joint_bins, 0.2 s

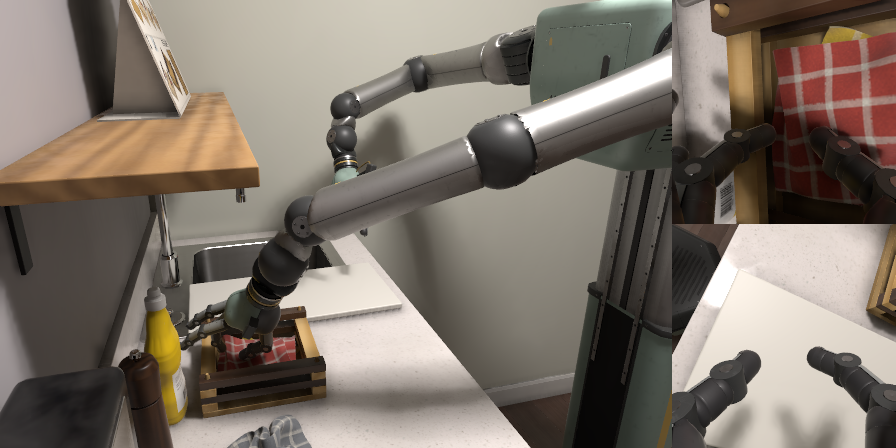R joints 67 73 -84 104 -56 21 91, 465 -279 1073, 2 60 -80, 86 40 32, 32, tips 0 -26 145, 23 102 129, 0 24 146, -23 100 132. L joints 71 -3 -104 22 -35 12 111, 776 -12 971, 39 -38 -84, -88 12 -46, 23, tips 0 27 145, 23 -78 145, 0 -13 146, -23 -78 145. Torso joints 939. Base. Camera 774 753 1465, -23 -91 -33, -97 25 -1

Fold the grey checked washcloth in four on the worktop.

128 128 128 128 128 128 128 64 128 128 128 128 128 128 128 128 128 128 128 128 131 138 136 146 124 119 128 47 128 128 128 128 128 128 128 128 128 128 128 128 128 128 128 128
